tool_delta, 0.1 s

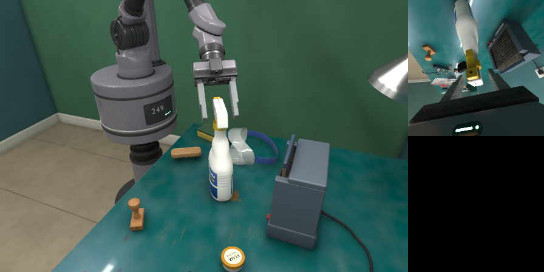R 29 309 629, 8 64 -76, 100 0 10, 67. Camera 556, -2 51 86, 100 4 0

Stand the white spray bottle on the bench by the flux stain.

R501500500500500500508
